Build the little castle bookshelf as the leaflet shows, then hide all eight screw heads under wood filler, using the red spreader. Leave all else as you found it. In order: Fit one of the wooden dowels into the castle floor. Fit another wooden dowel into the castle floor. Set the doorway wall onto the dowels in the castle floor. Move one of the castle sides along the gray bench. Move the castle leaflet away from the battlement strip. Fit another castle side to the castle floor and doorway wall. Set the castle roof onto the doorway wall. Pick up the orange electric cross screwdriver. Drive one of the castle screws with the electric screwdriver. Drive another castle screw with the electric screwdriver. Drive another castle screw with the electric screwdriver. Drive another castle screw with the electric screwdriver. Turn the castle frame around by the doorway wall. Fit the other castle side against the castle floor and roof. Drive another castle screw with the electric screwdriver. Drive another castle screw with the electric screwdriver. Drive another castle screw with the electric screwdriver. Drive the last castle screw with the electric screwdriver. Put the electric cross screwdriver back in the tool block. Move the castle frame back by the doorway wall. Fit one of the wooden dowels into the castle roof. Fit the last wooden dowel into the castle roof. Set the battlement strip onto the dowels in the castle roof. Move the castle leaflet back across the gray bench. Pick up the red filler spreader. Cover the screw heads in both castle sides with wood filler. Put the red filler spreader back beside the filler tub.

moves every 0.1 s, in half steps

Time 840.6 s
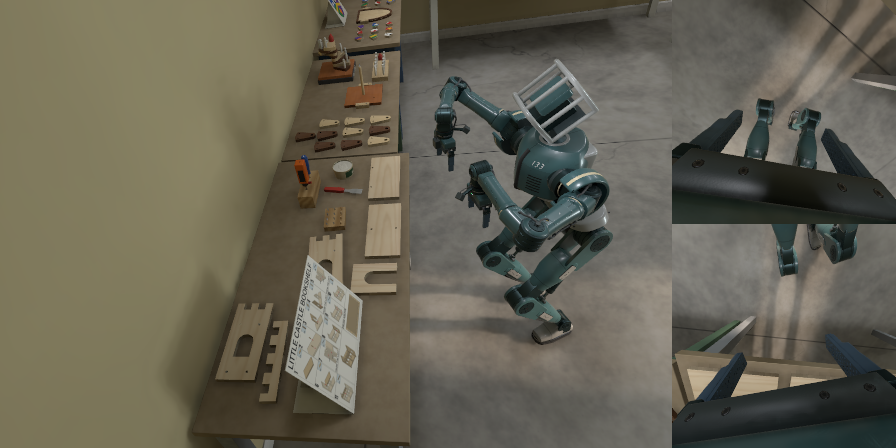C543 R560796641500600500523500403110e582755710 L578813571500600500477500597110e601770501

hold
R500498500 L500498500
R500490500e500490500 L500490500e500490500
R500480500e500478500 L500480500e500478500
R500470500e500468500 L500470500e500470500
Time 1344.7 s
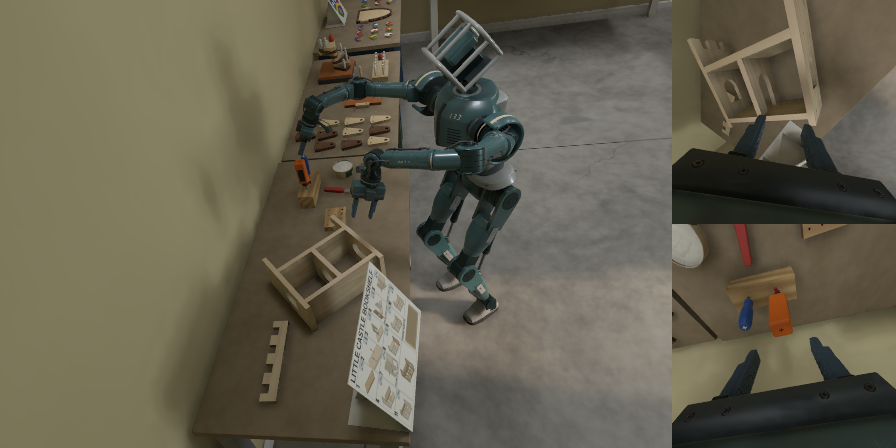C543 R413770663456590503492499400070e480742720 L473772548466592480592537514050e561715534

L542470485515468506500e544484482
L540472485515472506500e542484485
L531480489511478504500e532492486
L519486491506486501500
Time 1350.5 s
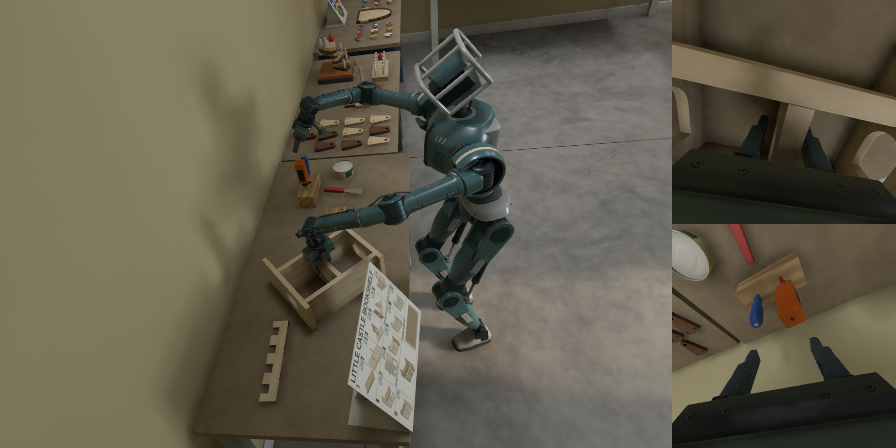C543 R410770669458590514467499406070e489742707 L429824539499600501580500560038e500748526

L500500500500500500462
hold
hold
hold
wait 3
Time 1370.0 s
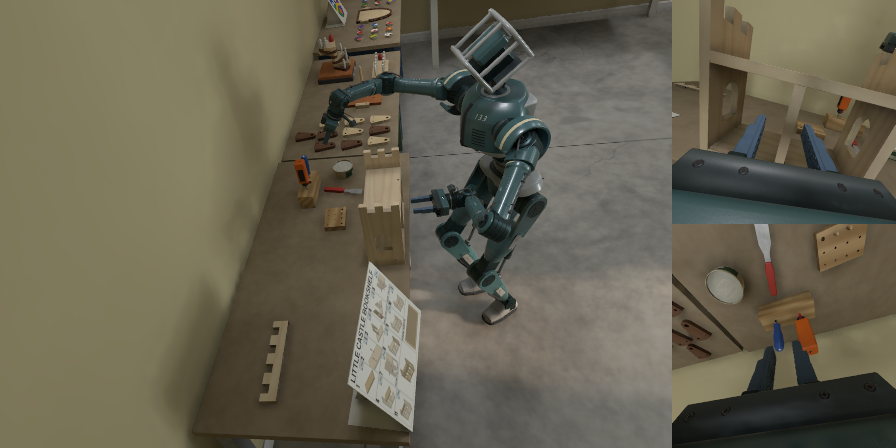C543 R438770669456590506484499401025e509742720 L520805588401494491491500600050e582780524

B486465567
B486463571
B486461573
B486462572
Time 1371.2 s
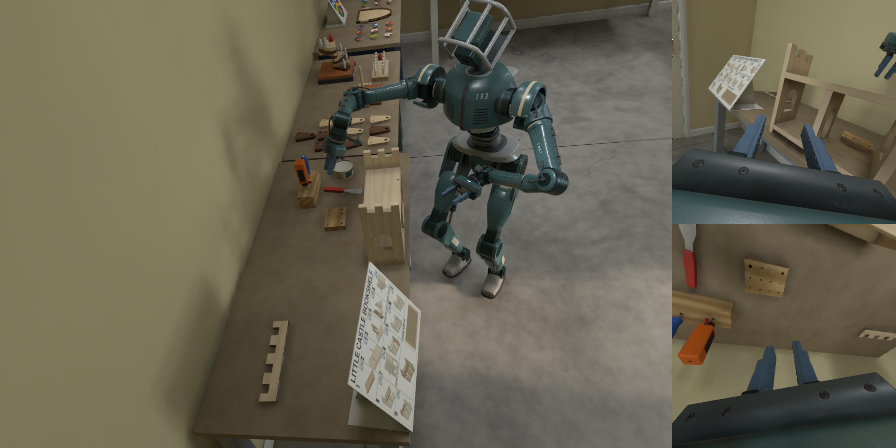C543 R442770616459590482539499408025e475742697 L554805591421494439439500579050e641780570

B496490519
B498496509
hold
hold
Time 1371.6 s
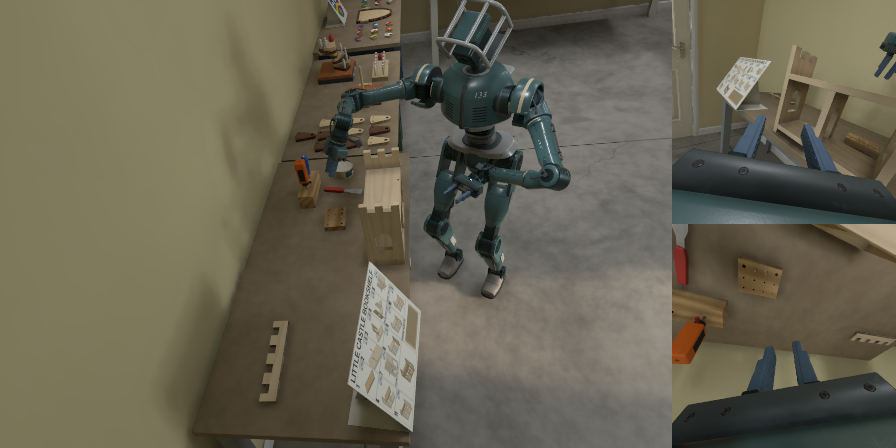C543 R443770613460590481542499409025e473742694 L556805592423494437436500577050e644780574

hold
hold
R499504492503502491500
R496510487506506485500
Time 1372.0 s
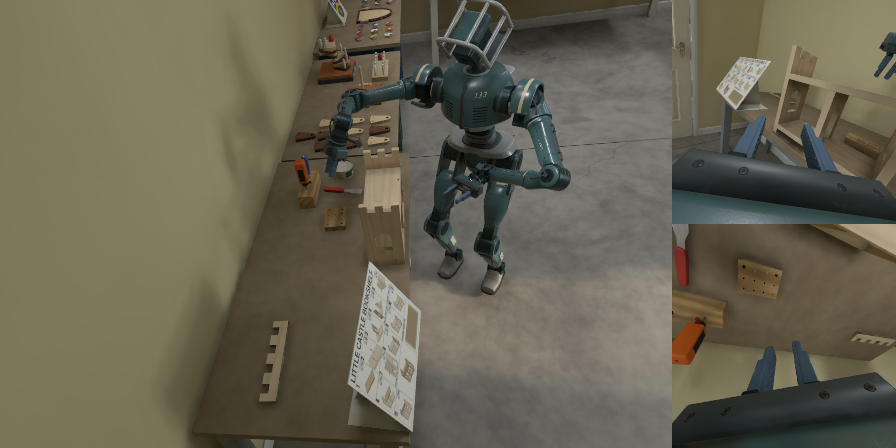C543 R443770612462591481542499409025e473742693 L556805592423494437437500577050e643780574

R488530500508508478500
R479552522510508474500
R478574540510508474500
R484586549508506478500
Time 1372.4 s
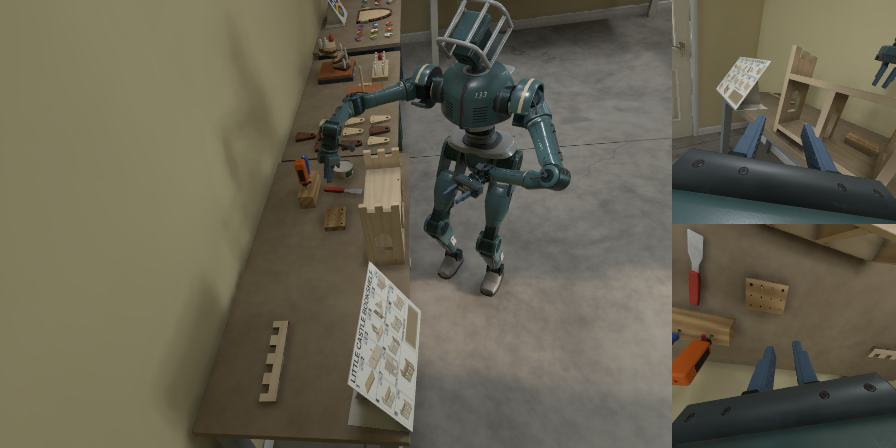C543 R439780615478597490536498407025e474745690 L556805592423494437437500577050e643780574

R492592550507506483500
R499596545506506485500
R509598531506504485500e497532521
R516600522506504485500
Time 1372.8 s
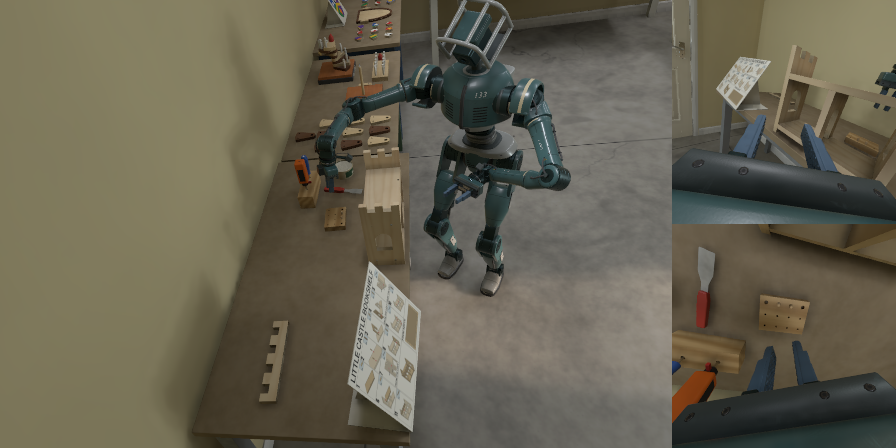C543 R439801625490599495533499405025e473753696 L556805592423494437437500577050e643780574

R522596512504504485500
R525590506504504487500
R520566501505504491500
R514542500503502493500
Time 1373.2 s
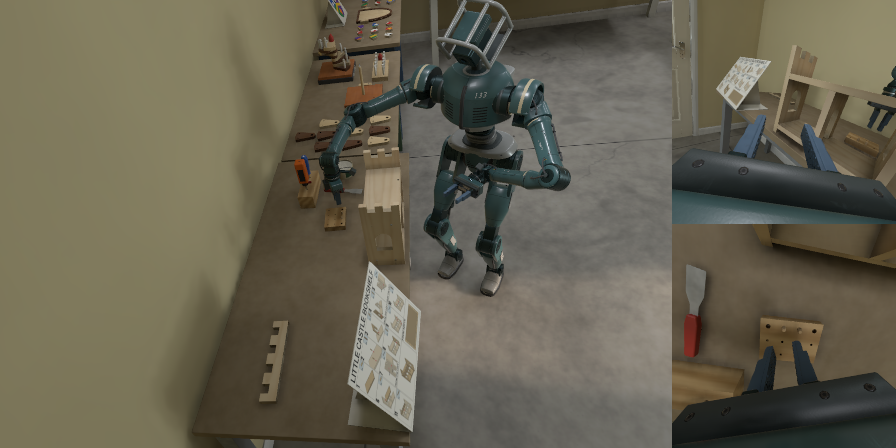C543 R444820626499600499529499404025e474761696 L556805592423494437436500577050e643780574

R508518501
hold
hold
hold
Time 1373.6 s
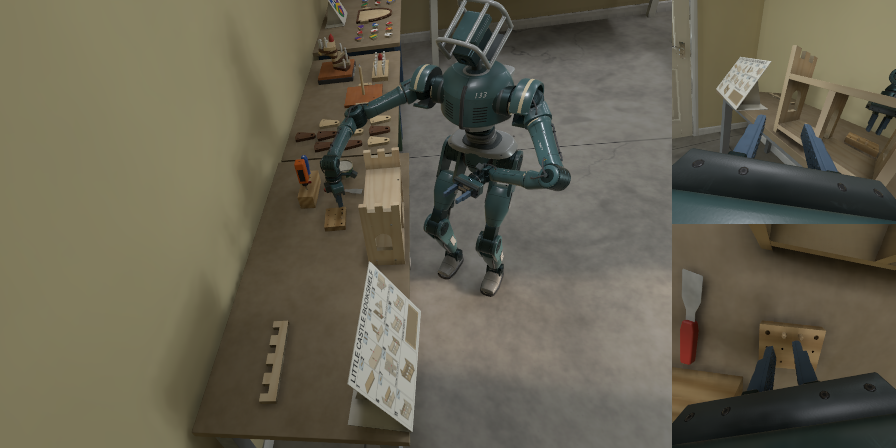C543 R445822626500600499529499404025e474762696 L556805592423494437436500577050e643780574

R500520500
R500540500
R500550500
R500546498
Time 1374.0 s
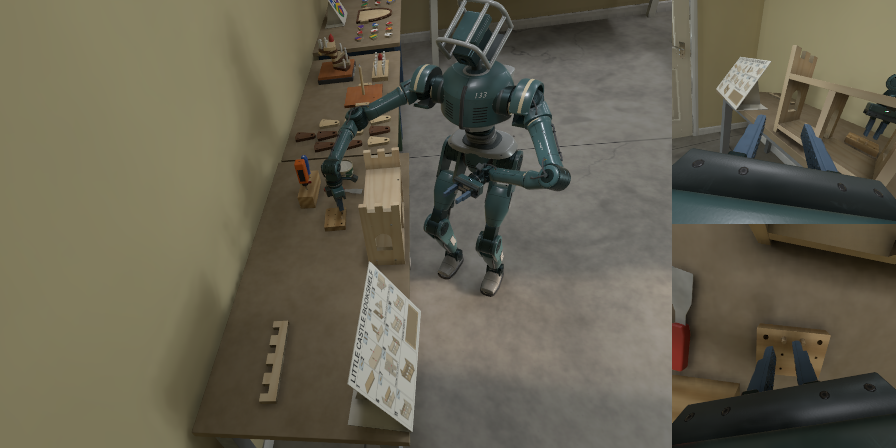C543 R445829626500600499529499404025e475765695 L556805592423494437436500577050e643780574

R500538500
R500528500
R500516500
R500510500
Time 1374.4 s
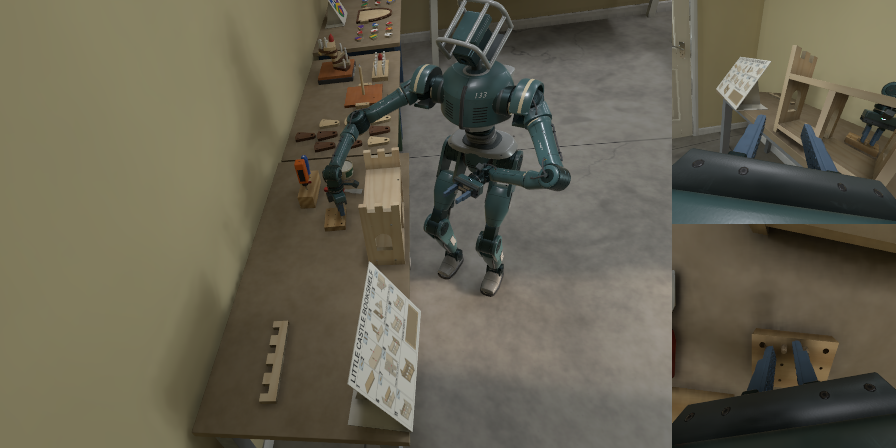C543 R444835626500600499529499404025e476767694 L556805592423494437437500577050e643780574

hold
hold
R500500500500500500476
hold
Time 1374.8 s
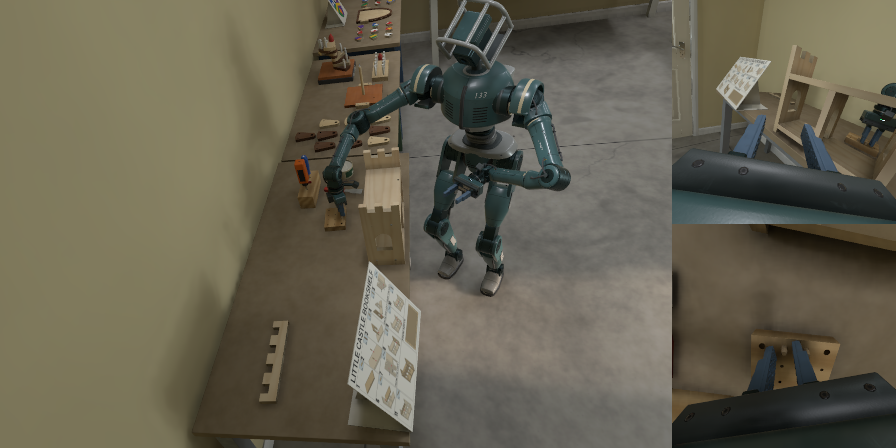C543 R444836626500600499529499404019e476768694 L556805592423494437437500577050e643780574

hold
hold
hold
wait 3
R500492500
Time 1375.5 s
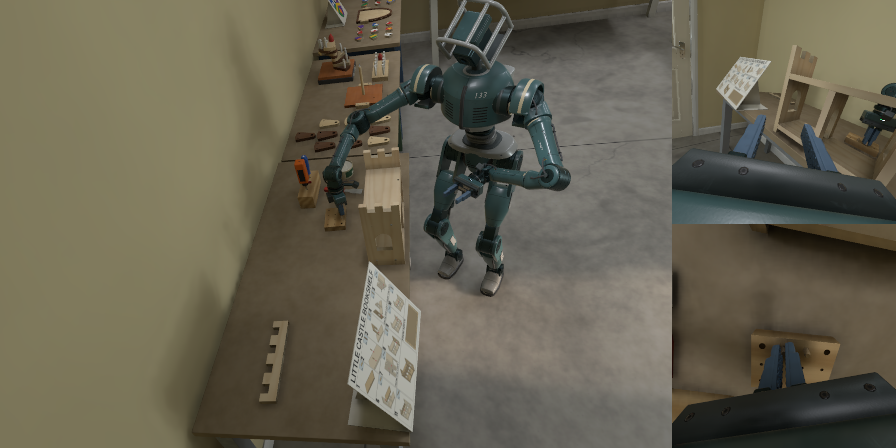C543 R444836626500600499529499404007e476768694 L556805592423494437437500577050e643780574

R500480500
R498462498
R493448495
R482428491e494464491
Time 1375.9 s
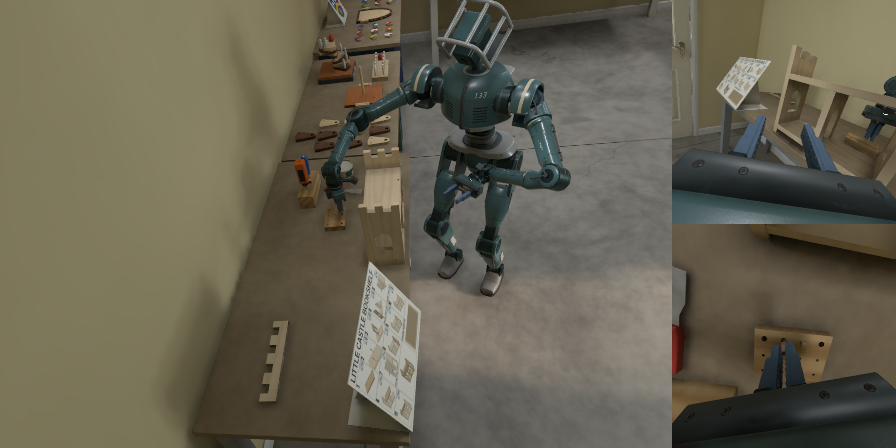C543 R444828626500600499529499404007e475765694 L556805592423494437437500577050e643780574

R473414486e496456478
R474406478e503458469
R485404470e505456461
R500406464e509456458
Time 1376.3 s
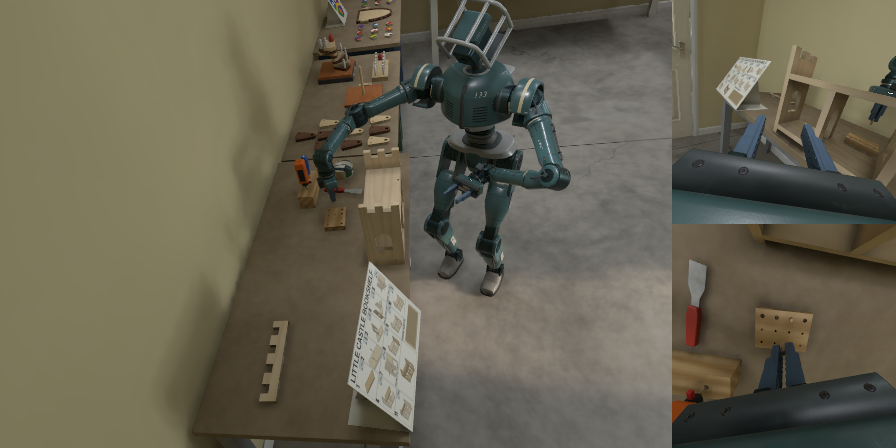C543 R439809622500600498529498404007e475756688 L556805592423494437436500577050e643779574

R515408457e513458455
R530414452e515460459
R542420450e515462459
R554426446e521462458
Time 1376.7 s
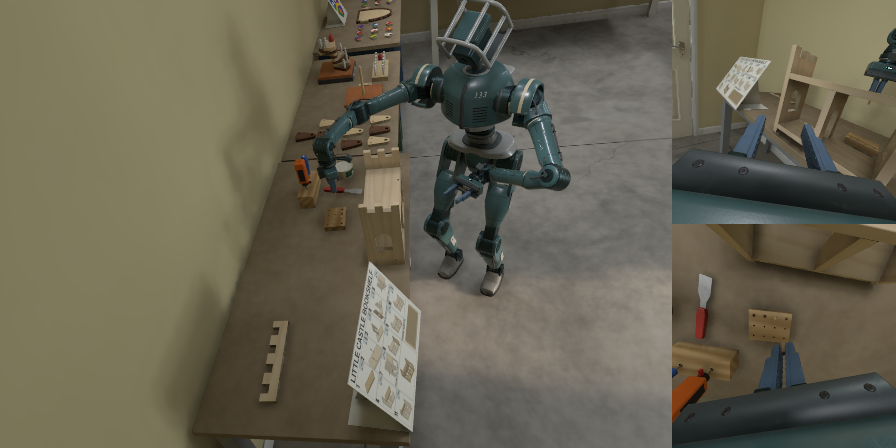C543 R445790612500600499529499404007e478747679 L556805592423494437437500577050e643780574

R564432445
R570444446
R574450445
R580456444
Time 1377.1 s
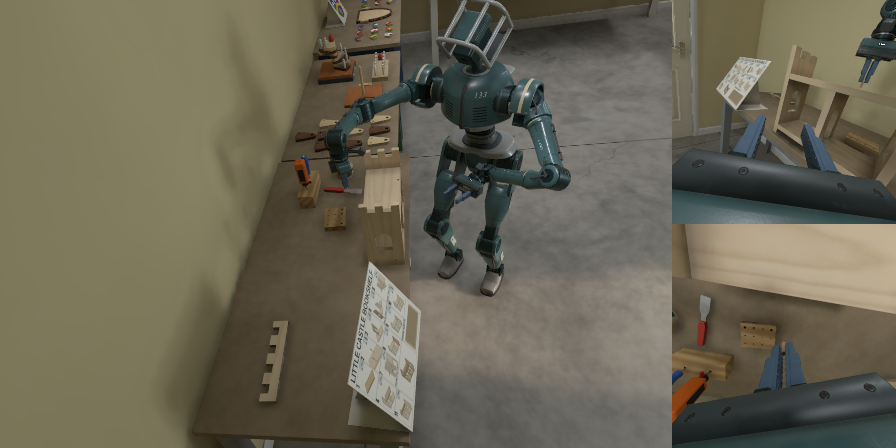C543 R460777600500600499529499404007e484741669 L556805592423494437436500577050e643779574

R584462443
R586472443
R586480443
R588490444e545486456
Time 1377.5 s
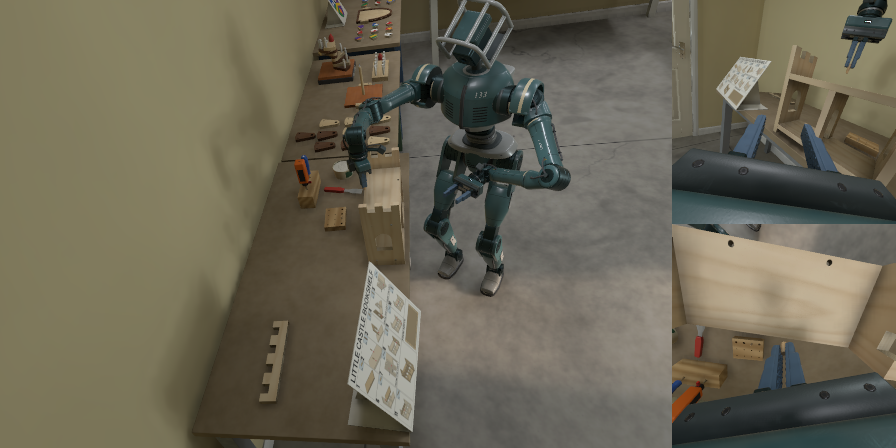C543 R478771588500600499529499404007e493737659 L556805592423494437436500577050e643779574

R590502446
R589516450
R582528456
R561528467
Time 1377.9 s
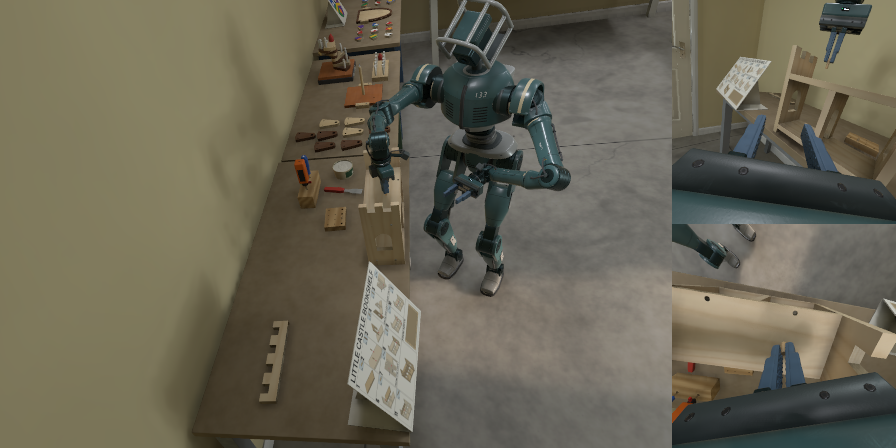C543 R497773577500600499529499404007e502737650 L556805592423494437436500577050e643780574

R541520479
R519510491
R506504497
hold
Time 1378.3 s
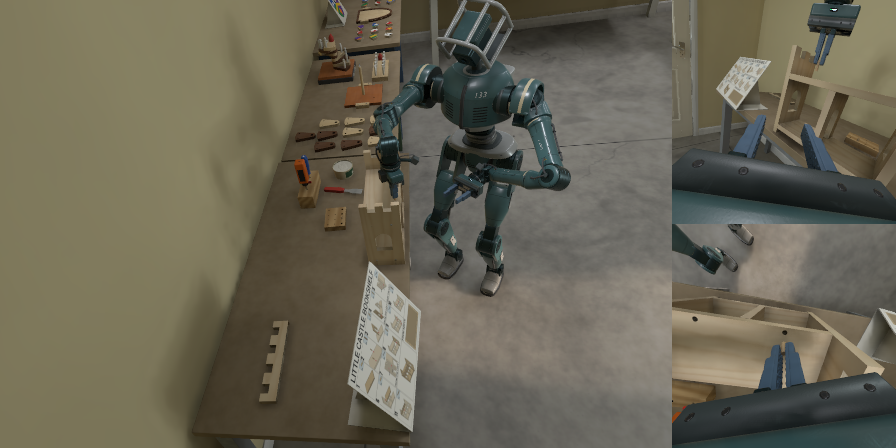C543 R502776574501600499529498404007e505739648 L556805592423494437437500577050e643780574

R500500500
hold
R502504500
R506512499
R510520498
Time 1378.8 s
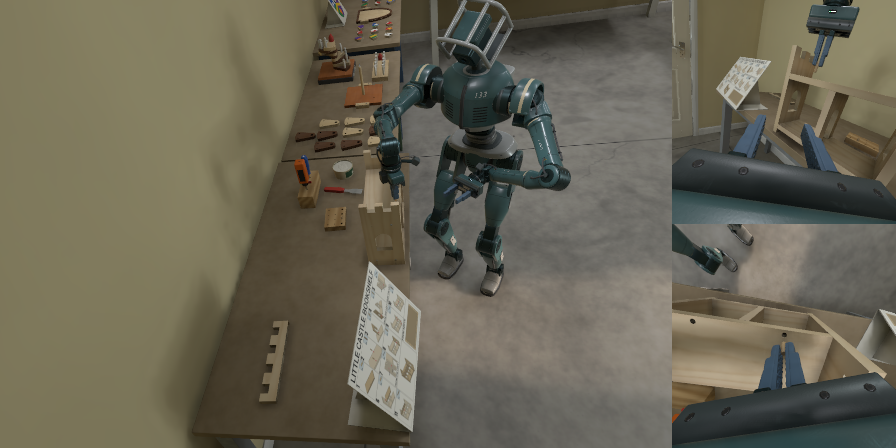C543 R503778574501600499529499404007e505740647 L556805592423494437436500577050e643780574

R510524498
R506522499
R502518500
R500514500
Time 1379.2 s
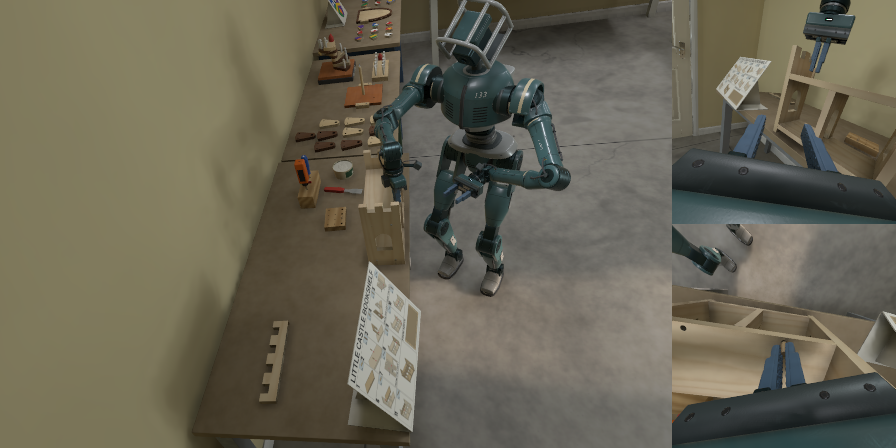C543 R504782574501600499529499404007e505742648 L556805592423494437437500577050e643780574

R500510500
R500508500
hold
R500508500
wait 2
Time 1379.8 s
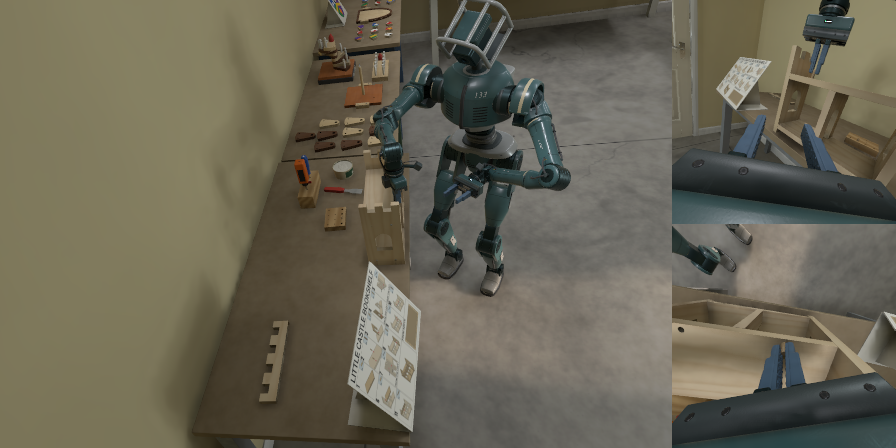C543 R505783574500600498529498404007e504743648 L556805592423494437436500577050e643780574

R498504500
hold
R500502500
R500500500500500500511
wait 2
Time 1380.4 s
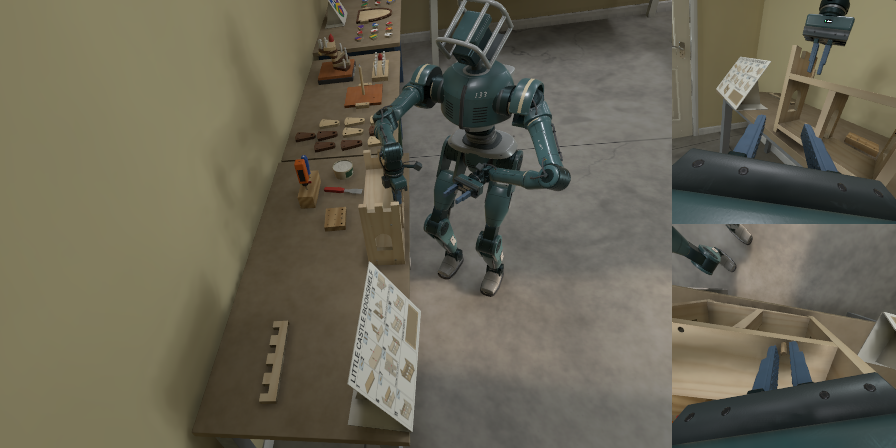C543 R505783574500600498529498404018e504743648 L556805592423494437437500577050e643780574

hold
R498498500
R500490500
R500480500
R502476500
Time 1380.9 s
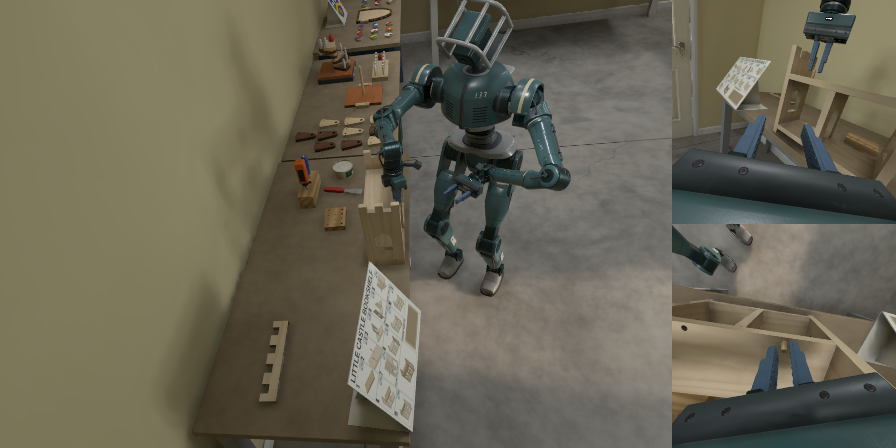C543 R504781574500600498529498404018e505742648 L556805592423494437437500577050e643780574

R502478502
R502486500
R500494500
hold
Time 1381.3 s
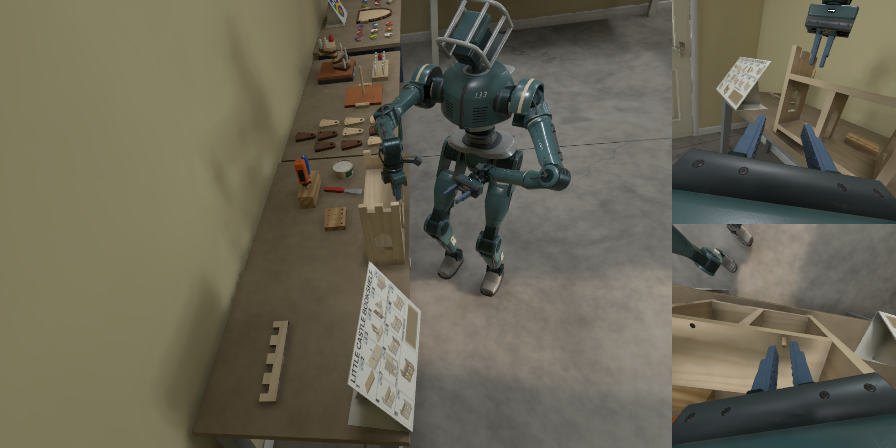C543 R505778574500600498529498404018e505740647 L556805592423494437436500577050e643780574

R500500500500500500483
hold
hold
hold
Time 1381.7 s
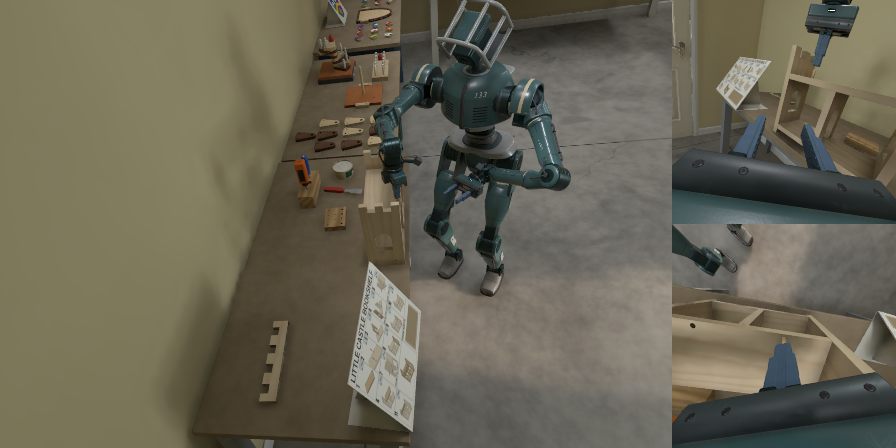C543 R505778574501600498529498404000e505740647 L556805592423494437436500577050e643780574

R500502500
R500510500
R498520500e494504503
R498524500
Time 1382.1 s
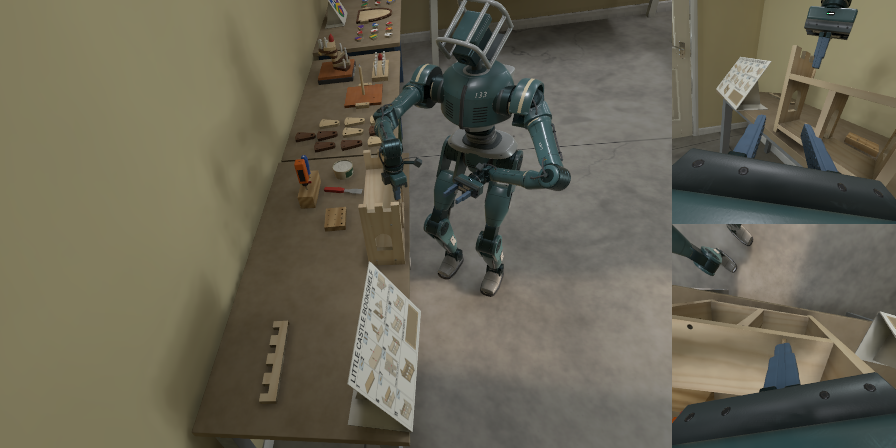C543 R505780574501600499529498404000e505741648 L556805592423494437437500577050e643780574

R500524500
R500530500
R500534500
R500534500
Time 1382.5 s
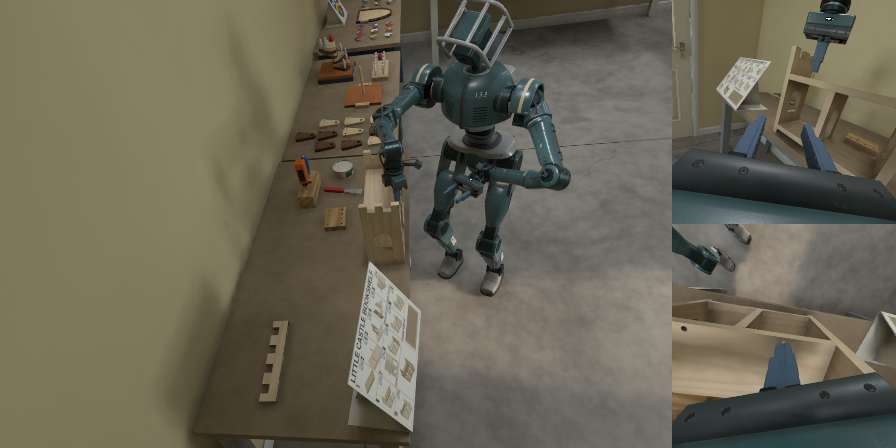C543 R505782574500600497529497404000e504742648 L557805592423494437436500577050e643780574

R500534500
R500534500
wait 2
R500526500
R500518500
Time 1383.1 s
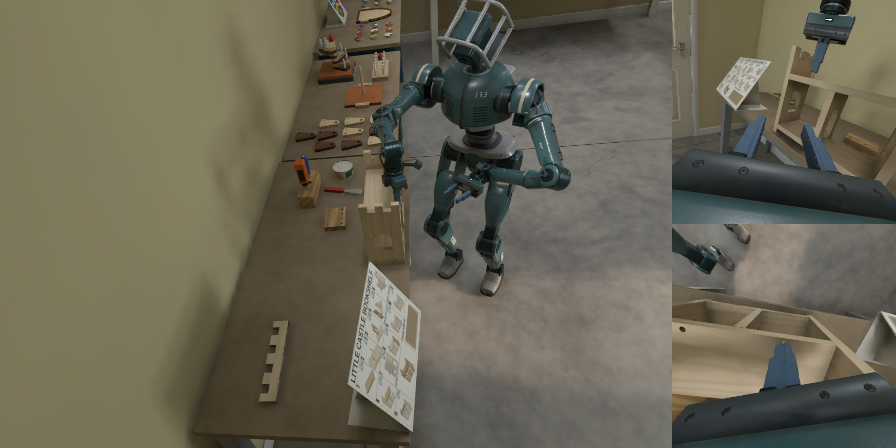C543 R505782574500600497529497404000e504742648 L557805592423494437437500577050e643780574

R500500500
R496482503502500500524
R482470513502502500500
R464468528500504500500
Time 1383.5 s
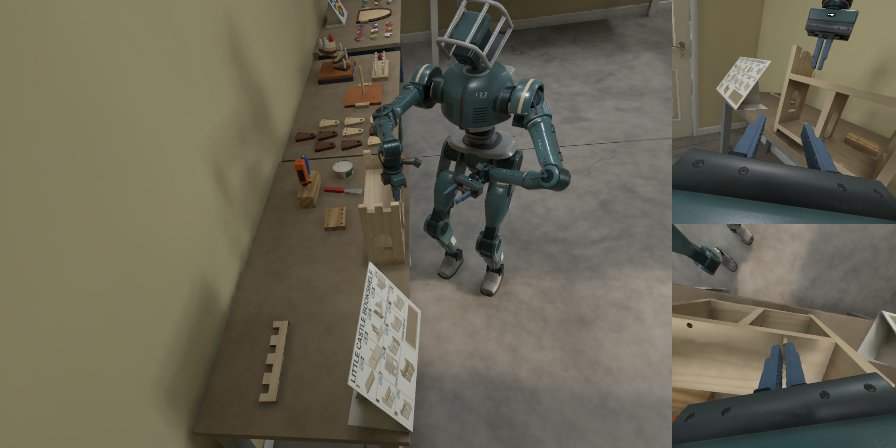C543 R503779575500600499529499404011e504741649 L556805592423494437436500577050e643780574

R441482545500506500500
R423496558500508500500
R413504563500510500500e437504559
R413506563500510500500
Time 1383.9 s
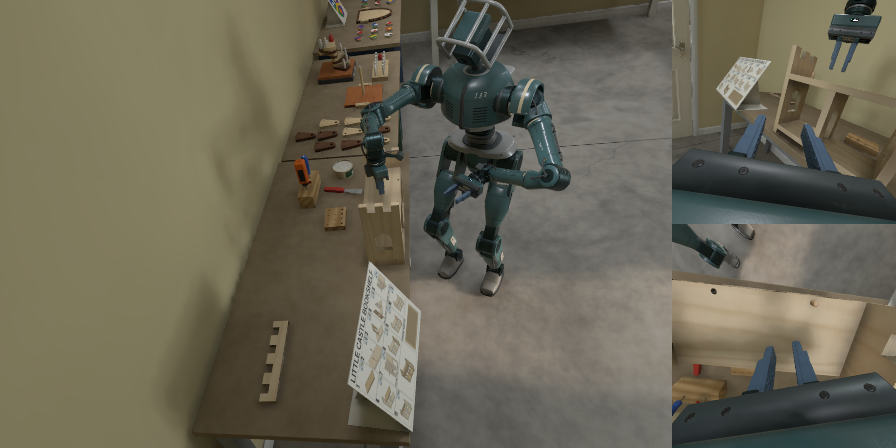C543 R488777586500600498523499403024e491741659 L556805592423494437437500577050e643780574

R415508563500510500500
R415514563500510500500
R415520563502510500500
R419528560502512500500
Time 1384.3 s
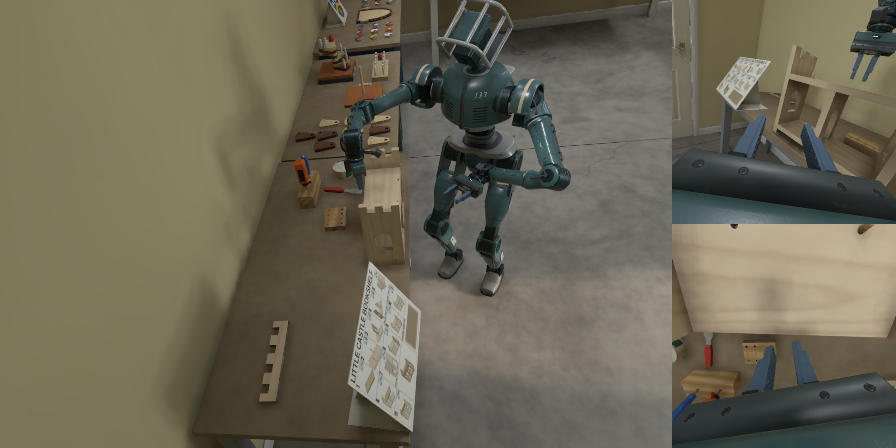C543 R470779600500600498516499401024e482744672 L556805592423494437437500577050e643780574

R423540558500512500500
R426552555500514500500e476522549
R435564548500514500500e481520544
R444576540500514500500
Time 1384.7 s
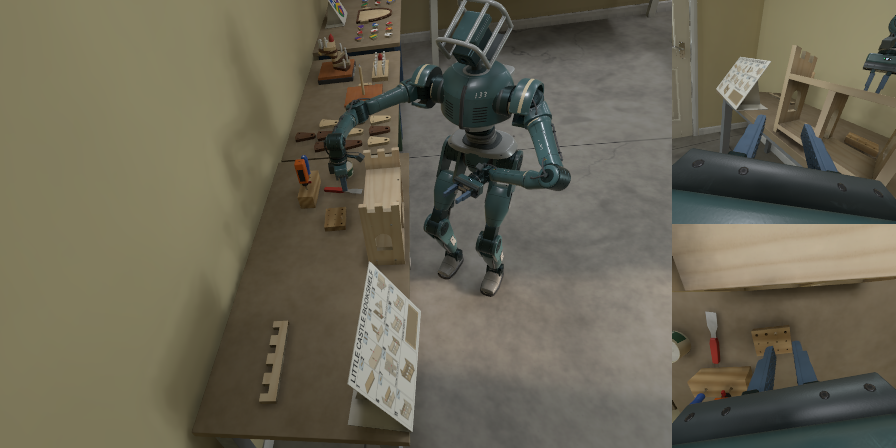C543 R454790612500600499506499400024e477748682 L556805592423494437437500577050e643780574

R457588532500514500500
R466596526500514500500
R475600518500514500500
R482594513500512500500
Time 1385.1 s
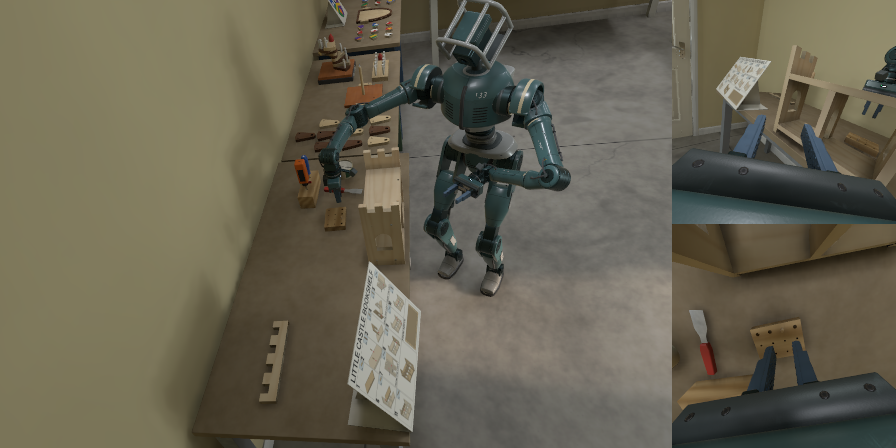C543 R446810618500600499496499400024e476757687 L556805592423494437437500577050e644780574

R489574508500510502500
R493550505500506502500
R498524502
R500506500
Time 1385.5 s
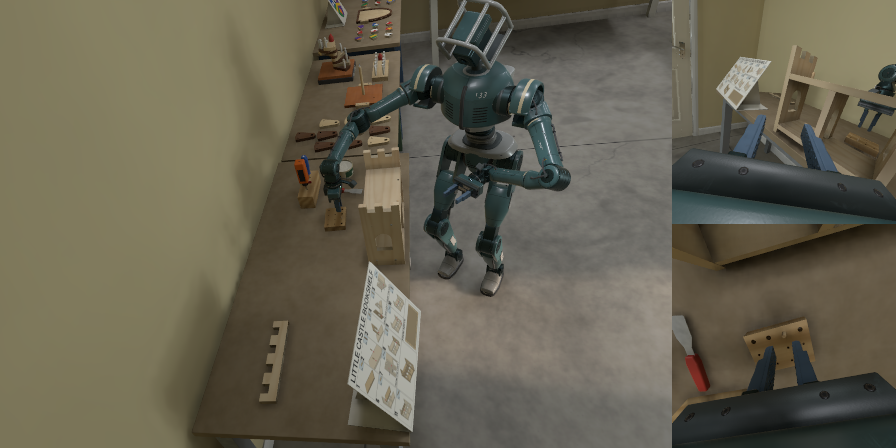C543 R444822619500600499491499400024e477762687 L556805592423494437436500577050e644780574

hold
hold
R500520500
R500540500
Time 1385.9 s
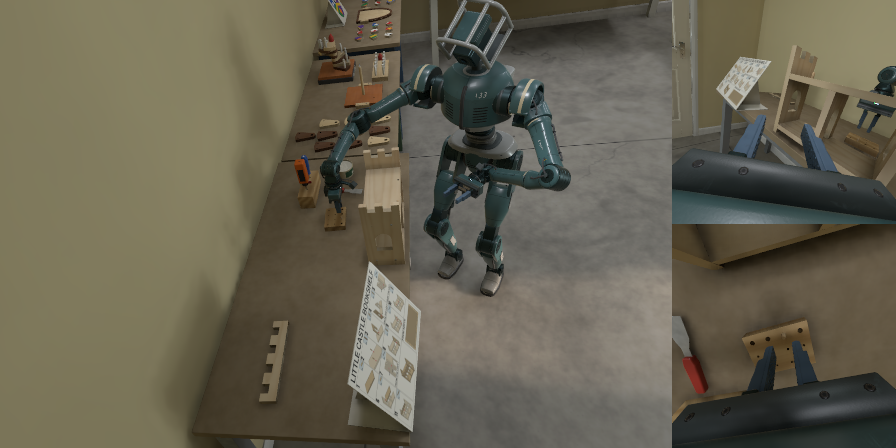C543 R444825619499600499491499400024e477763687 L556805592423494437436500577050e643780574

R500552500
R500546500
R500538500
R500526500
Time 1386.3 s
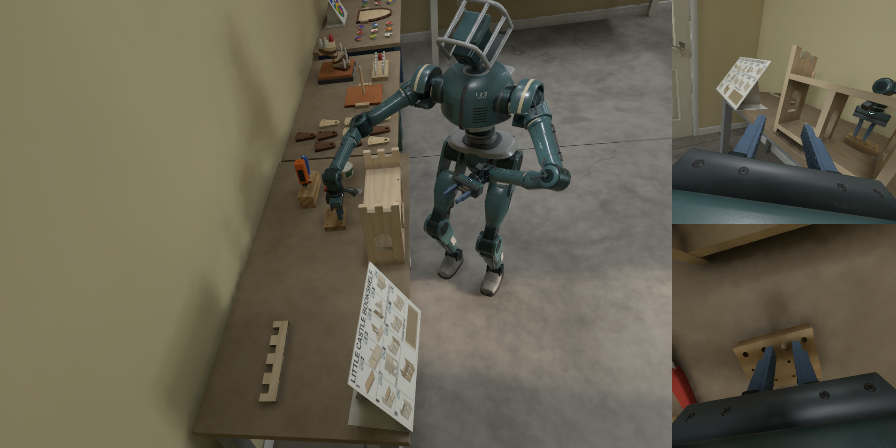C543 R444834619499600499491499400024e479767685 L556805592423494437437500577050e643780574

R500518500
R500510500e502498498
R500504500e500494500
hold
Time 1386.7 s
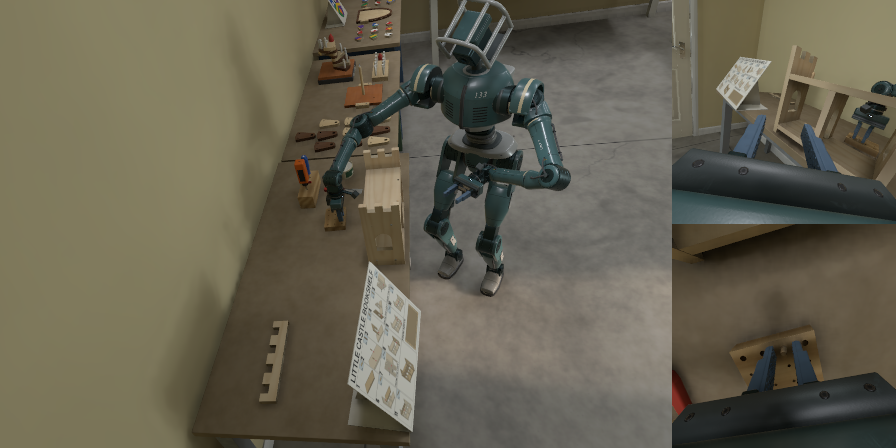C543 R444836619499600499491499400024e479768684 L556805592423494437436500577050e643779574

hold
R500500500500502500476
hold
hold
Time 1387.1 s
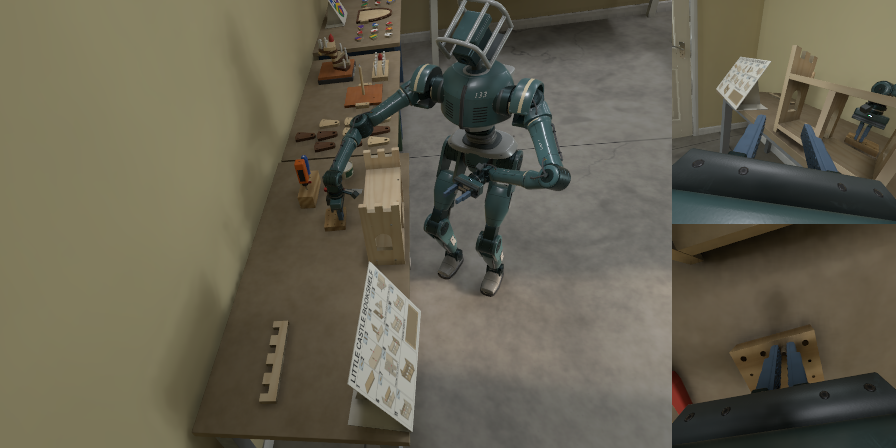C543 R444836619499600499490499401008e479768685 L556805592423494437437500577050e643780574

hold
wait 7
R498502500
hold
hold
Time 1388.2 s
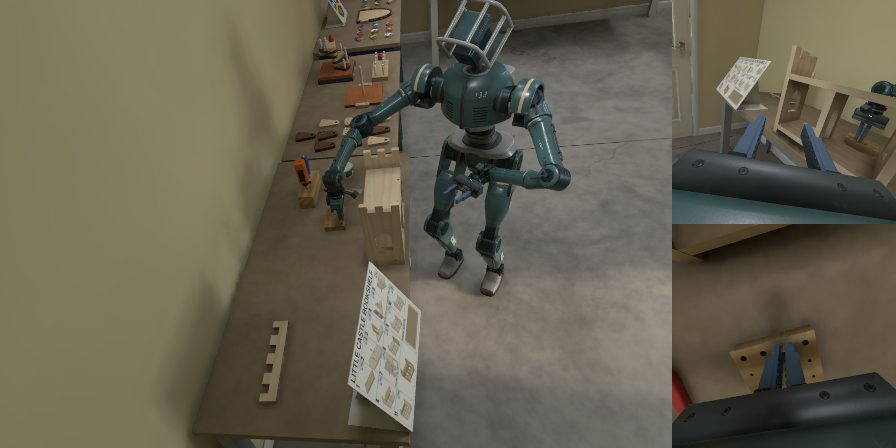C543 R444836619499600499490499401007e479768684 L556805592423494437437500577050e643779574

hold
R500492500
R500482500
R496462499498498500500
R492444501500496500500
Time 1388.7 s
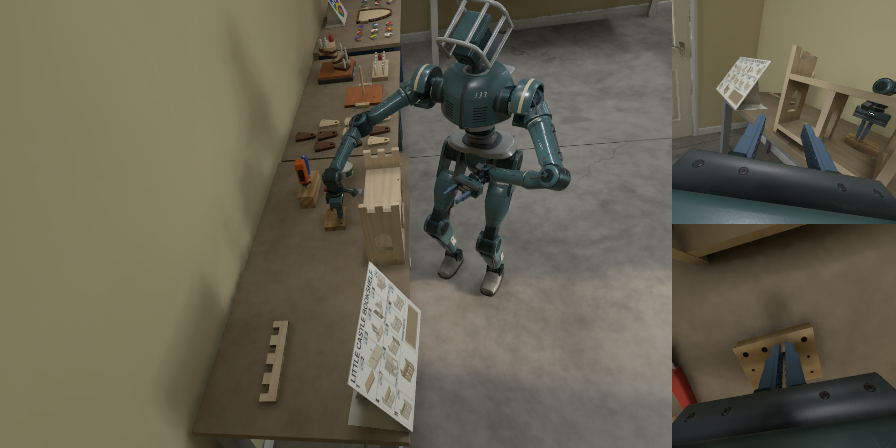C543 R444832619499600499491499400007e478766685 L556805592423494437437500577050e643780574

R484422503500492500500
R480408503500488500500
R482398503500484500500
R492396501500482498500
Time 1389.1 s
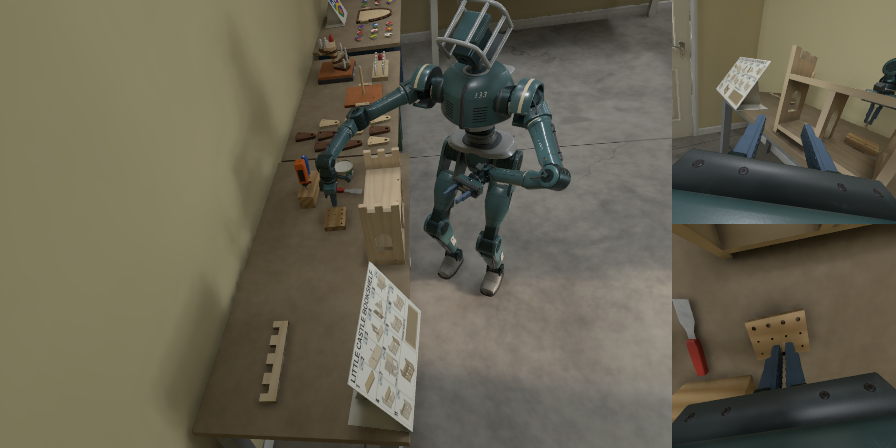C543 R440813620499600498499498400007e476758686 L556805592423494437437500577050e643779574

R512398498500482500500e493454505
R530400497502482500500e493450505
R550406494502484500500e495458507
R563416491500484500500
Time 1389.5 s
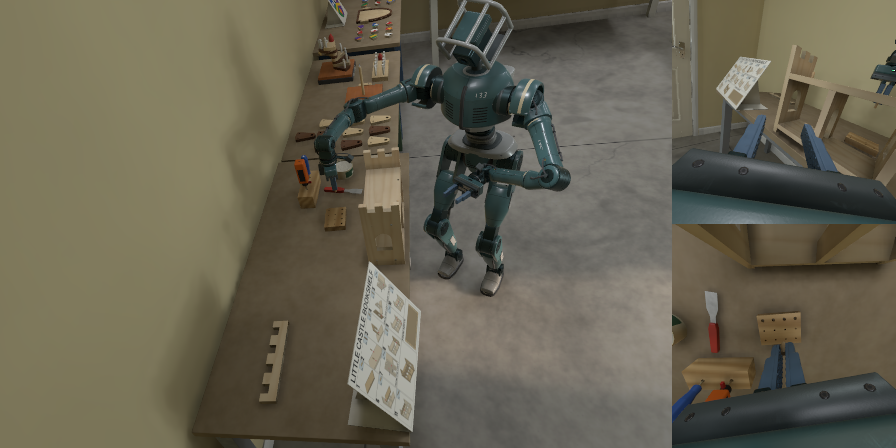C543 R446792619499600499512499401007e475749688 L556805592423494437437500577050e644780574

R577426489500484500500
R585434488502484498500
R591444487502486498500e503474493
R595452484500486500500e504458497
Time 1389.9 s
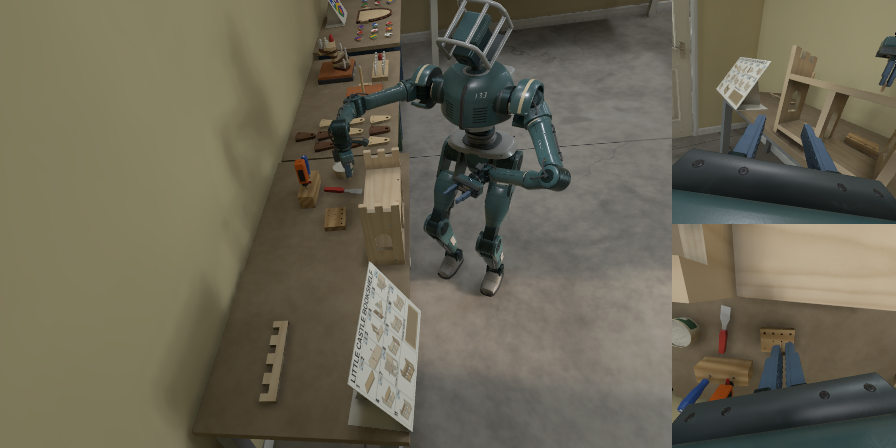C543 R464777616500600499523499403007e475744688 L556805592423494437436500577050e644780574

R601462485500490500500e505456495
R605474484500494498500e508460488
R605488484e511468480
R605500484
